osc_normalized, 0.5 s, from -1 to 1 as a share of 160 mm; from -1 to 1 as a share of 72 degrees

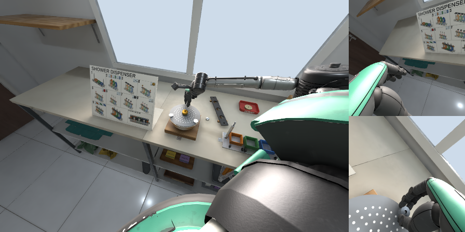R 481 -392 111, 0 1 -100, 88 -47 -1, 12, tips 16 33 124, 24 58 125, 7 62 125, -10 43 56, -22 41 51. L 381 197 391, 0 0 -100, -100 0 0, 96, tips 15 12 123, 21 -106 124, 4 -106 125, -13 -107 122, -28 -104 102. Base. Head -32 45. Camera 83 -42 553, 58 -37 -73, -53 -85 2

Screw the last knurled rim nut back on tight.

[0.007, -0.015, -0.001, -0.002, -0.007, -0.801, 1.00, 0.000, 0.000, 0.000, 0.000, 0.000, 0.000, 0.000, 0.000, 0.000, 0.000, 0.000, 0.000, 0.000, 0.000, 0.000, 0.000, 0.000, 0.000, 0.000, 0.000, 0.000, -1.00, 0.000, 0.000, 0.000, 0.000, 0.000, 0.000, 0.000, 0.000, 0.000, 0.000, 0.000, 0.000, 0.000, 0.000, 0.000, 0.000, 0.000, 0.000, 0.000, 0.000]
